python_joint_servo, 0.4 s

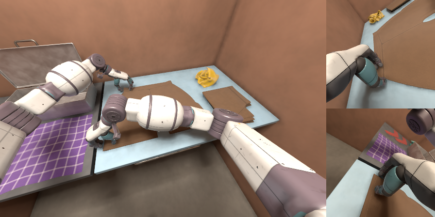R joints 84 8 -80 109 66 -67 -9, 427 301 876, 1 0 -100, -23 97 0, 43, tips 21 27 153, 29 89 155, 6 90 155. L joints 87 46 -58 69 95 -67 -50, 856 322 877, 0 0 -100, -47 88 0, 42, tips 21 -26 153, 29 -89 155, 6 -89 154. Torso joints 453. Base. Head 3 49. Camera 208 4 1407, 66 3 -75, 5 -100 0
right.servo_j([1.474, 0.137, -1.405, 1.906, 1.155, -1.169, -0.152])
right.gripper.move(0.043)
right.move_thumb(0.021, 0.027, 0.153)
right.move_index(0.029, 0.089, 0.155)
right.move_middle(0.006, 0.090, 0.155)
left.servo_j([1.510, 0.796, -1.004, 1.204, 1.655, -1.161, -0.874])
left.gripper.move(0.042)
left.move_thumb(0.021, -0.026, 0.153)
left.move_index(0.029, -0.089, 0.155)
left.move_middle(0.006, -0.089, 0.154)
torso.move(0.453)
base.move(0.000, 0.000, 0.000)
head.move(0.048, 0.851)

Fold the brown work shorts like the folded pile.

right.servo_j([1.468, 0.138, -1.409, 1.901, 1.149, -1.163, -0.156])
right.gripper.move(0.042)
right.move_thumb(0.022, 0.027, 0.154)
right.move_index(0.029, 0.090, 0.155)
right.move_middle(0.006, 0.090, 0.154)
left.servo_j([1.503, 0.793, -1.003, 1.198, 1.654, -1.155, -0.881])
left.move_thumb(0.022, -0.026, 0.154)
